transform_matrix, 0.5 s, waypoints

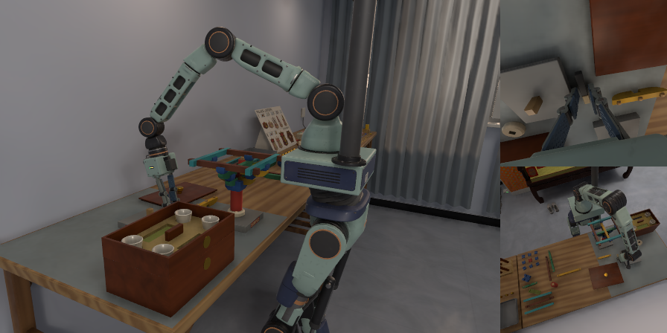R 485 173 829, -26 -1 -96, 2 -100 0, 24. Base. Camera -245 1054 1273, 43 -87 -25, -89 -45 3
matrix: 0.965 0.018 -0.262 0.485 0.017 -1.000 -0.009 0.173 -0.262 0.004 -0.965 0.829; gripper: 0.024
base: 0.000 0.000 0.000

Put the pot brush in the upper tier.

matrix: 0.965 0.018 -0.261 0.485 0.016 -1.000 -0.009 0.174 -0.262 0.004 -0.965 0.830; gripper: 0.000
